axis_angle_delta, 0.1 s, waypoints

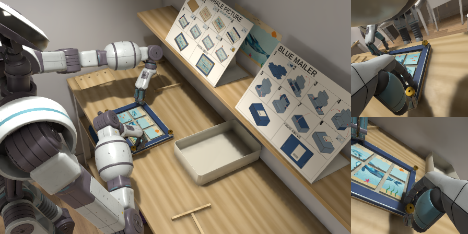R 449 98 52, 0 0 -100, 100 -10 0, 28, tips 20 34 152, 34 81 154, 8 85 154. L 649 394 54, 0 -1 -100, 75 67 -1, 29, tips 24 -34 153, 34 -85 154, 8 -82 154. Base. Camera -26 -972 1342, 40 61 -68, 86 -51 5

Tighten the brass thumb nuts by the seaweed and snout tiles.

right position: 0.1 0.0 0.0; rotation: -0.51 -0.63 0.59 0.3; gripper: 3.5; thumb: 0.1 -0.2 0.1; index: -0.1 0.6 0.1; middle: 0.1 0.4 0.0
left position: 0.0 -0.1 -0.1; rotation: -0.05 -0.42 0.90 0.6; gripper: 3.2; thumb: -0.1 0.2 0.0; index: 0.0 0.0 0.0; middle: 0.0 -0.3 0.1
base: 0.0 0.0 0.0
